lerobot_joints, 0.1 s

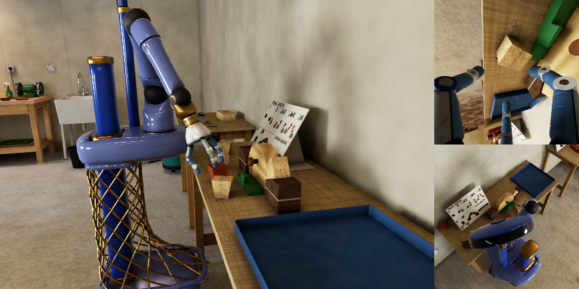R joints 110 33 38 128 -28 5 -32, 227 -414 125, 35 -28 -89, 85 -30 43, 87, tips 0 -52 146, 44 26 146, -45 26 147. Torso joints 584. Base. Camera 66 -1439 453, 17 95 -24, 98 -18 -3
{"j1.pos": 110.2, "j2.pos": 32.7, "j3.pos": 38.1, "j4.pos": 128.4, "j5.pos": -27.5, "j6.pos": 4.6, "j7.pos": -31.8, "grip.pos": 61, "thumb_x.pos": 0.0, "thumb_y.pos": -51.8, "thumb_z.pos": 146.1, "index_x.pos": 44.2, "index_y.pos": 25.6, "index_z.pos": 146.2, "middle_x.pos": -44.7, "middle_y.pos": 25.5, "middle_z.pos": 146.6, "t1.pos": 583.9, "forward.pos": 0.0, "left.pos": 0.0, "turn_left.pos": 0.0}

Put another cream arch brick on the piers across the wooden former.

{"j1.pos": 110.4, "j2.pos": 33.0, "j3.pos": 38.2, "j4.pos": 128.1, "j5.pos": -27.6, "j6.pos": 4.9, "j7.pos": -31.9, "grip.pos": 61, "thumb_x.pos": 0.0, "thumb_y.pos": -52.0, "thumb_z.pos": 146.1, "index_x.pos": 44.5, "index_y.pos": 25.7, "index_z.pos": 146.2, "middle_x.pos": -45.0, "middle_y.pos": 25.7, "middle_z.pos": 146.6, "t1.pos": 583.9, "forward.pos": 6.5, "left.pos": 21.5, "turn_left.pos": 0.1}
